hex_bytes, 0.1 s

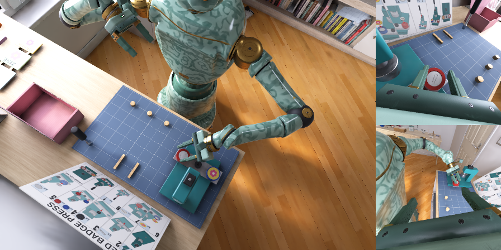R -112 675 555, 70 48 -53, -39 -36 -85, 110. L 46 894 218, -78 61 -15, -20 -1 98, 47. Base. Camera 1815, 7 93 35, 100 -8 0

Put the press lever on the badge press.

80080080080080080000086B8608A57FE80C7FE989800800800
